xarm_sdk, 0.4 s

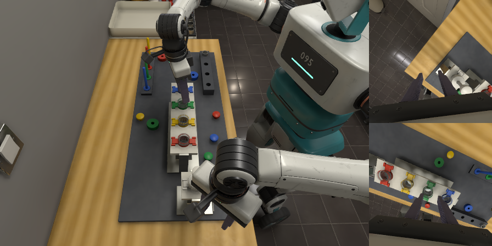R 472 -144 185, -15 1 -99, -9 -100 0, 46. L 548 268 195, 0 0 -100, 47 -88 0, 50. Base. Camera 691 401 777, -23 -57 -79, -93 36 2
right.set_servo_cartesian([472.0, -143.8, 184.8, 179.8, 8.6, -5.3])
right.set_gripper_position(304)
left.set_servo_cartesian([548.1, 268.2, 194.8, -180.0, 0.2, 28.0])
left.set_gripper_position(332)
base.move(0.0, 0.0, 0.0)

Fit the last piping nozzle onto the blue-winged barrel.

right.set_servo_cartesian([417.8, -219.8, 189.6, 180.2, 8.7, -8.6])
left.set_servo_cartesian([547.9, 267.8, 195.3, -180.0, 0.2, 28.0])
